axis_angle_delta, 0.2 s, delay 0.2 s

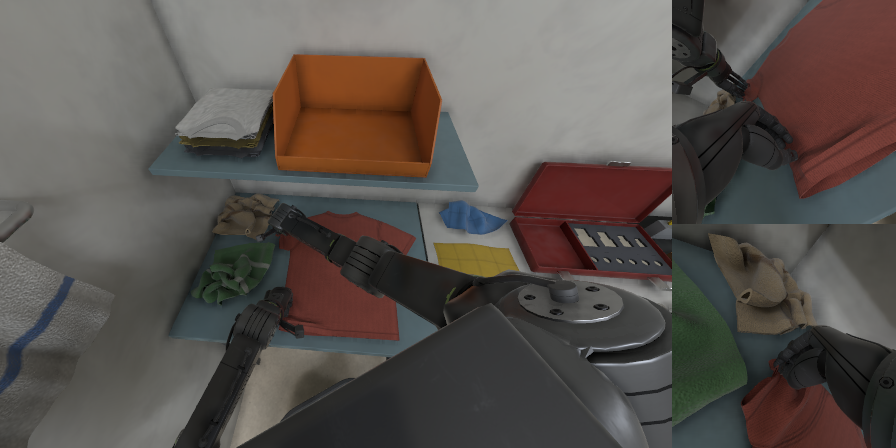R 652 -76 793, 0 0 -100, 100 2 0, 0, tips 12 45 99, 19 48 105, 3 49 105, -11 43 103, -23 44 92. L 391 -14 802, 0 1 -100, -86 50 0, 10, tips 13 -28 105, 17 -50 105, 3 -51 105, -11 -51 102, -23 -52 92. Base. Head -26 52. Camera 121 -33 1475, 56 -27 -78, -43 -90 0

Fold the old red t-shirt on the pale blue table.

right position: 0.0 0.0 -0.1; rotation: -0.38 0.81 -0.44 0.1; thumb: 0.7 2.4 -1.8; index: -0.3 -2.3 -1.2; middle: 0.1 -1.2 -0.6; ring: 0.0 0.0 0.0; little: 0.0 0.0 0.0
left position: -0.5 0.0 0.4; rotation: 0.75 0.62 -0.21 0.1; gripper: 2.5; thumb: 0.0 1.1 0.0; index: 0.0 -1.0 0.0; middle: 0.0 -1.0 0.0; ring: 0.0 -1.0 0.0; little: 0.0 -1.1 0.0
